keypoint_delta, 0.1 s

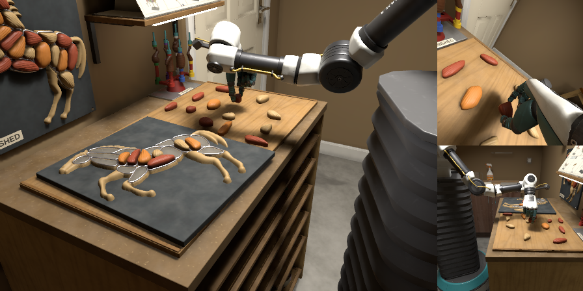R 53 405 1085, 0 100 0, 50 0 87, 20, tips 15 23 124, 15 71 126, 7 44 65, -10 42 58, -22 42 52. Base. Camera 471, -1 47 88, 100 1 0

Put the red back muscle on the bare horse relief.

R473494464513500510487500489t501507499i501493499m500500501r499500500l500500500 B500500500
